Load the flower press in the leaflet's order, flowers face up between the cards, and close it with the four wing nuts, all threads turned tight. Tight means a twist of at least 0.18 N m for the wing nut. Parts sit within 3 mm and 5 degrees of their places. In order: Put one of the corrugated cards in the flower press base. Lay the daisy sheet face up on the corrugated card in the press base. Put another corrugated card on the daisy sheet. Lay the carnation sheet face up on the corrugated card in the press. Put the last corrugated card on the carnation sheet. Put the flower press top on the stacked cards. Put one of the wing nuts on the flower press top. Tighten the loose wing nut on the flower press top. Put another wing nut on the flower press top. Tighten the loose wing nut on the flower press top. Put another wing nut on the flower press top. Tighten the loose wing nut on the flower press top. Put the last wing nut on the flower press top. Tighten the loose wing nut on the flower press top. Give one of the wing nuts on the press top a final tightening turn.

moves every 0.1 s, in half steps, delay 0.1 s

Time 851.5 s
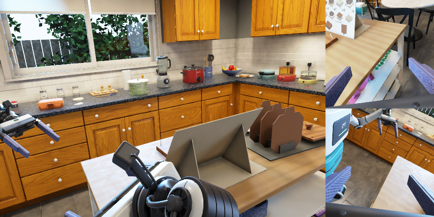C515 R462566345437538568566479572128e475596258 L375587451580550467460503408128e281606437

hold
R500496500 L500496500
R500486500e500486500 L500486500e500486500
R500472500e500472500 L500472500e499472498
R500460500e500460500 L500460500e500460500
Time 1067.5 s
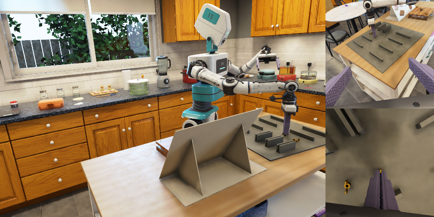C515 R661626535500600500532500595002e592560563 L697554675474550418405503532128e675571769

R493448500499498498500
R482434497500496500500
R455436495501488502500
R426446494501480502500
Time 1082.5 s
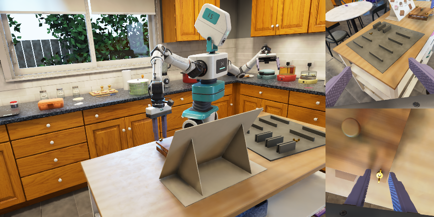C515 R489615517500600500425500434040e493510582 L697554675474550418405503532128e675571769

R500500500500394500500
R500500500500384500500
R500500500500384500500
R500500500500384500500
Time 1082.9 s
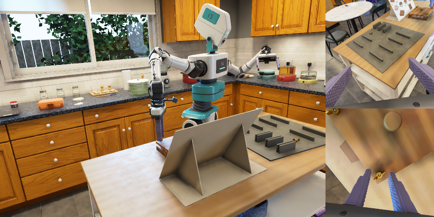C515 R489615517500600500500500400040e489514584 L697554675474550418405503532128e675571769

R500500500500384500500
R500502500500384500500
R500502500500382500500
R500500500501382502500
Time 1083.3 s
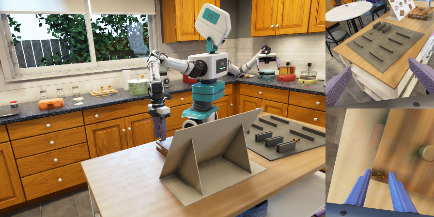C515 R489615517501600500578499437040e486518586 L697554675474550418405503532128e675571769

R500500500498384501500
R501500502500384500500
R500500500500384500500
R500500500500384500500
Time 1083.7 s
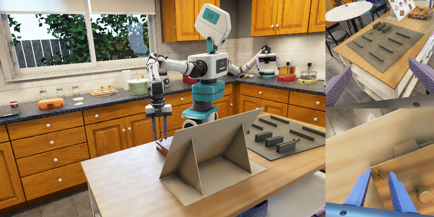C515 R489615517501600500598499521040e484522587 L697554675474550418405503532128e675571769

R500500500500384500500
R500500500501382502500
R500500500498382501500
R500500500500384500500
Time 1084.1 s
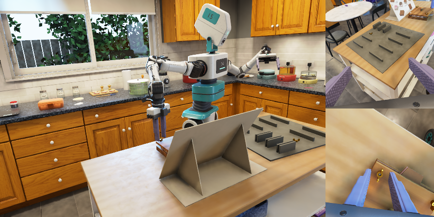C515 R489615517500600500545500589040e483525588 L697554675474550418405503532128e675571769

R498500501500384500500
R502500499500384500500
R500500500500384500500
R500500500500382500500
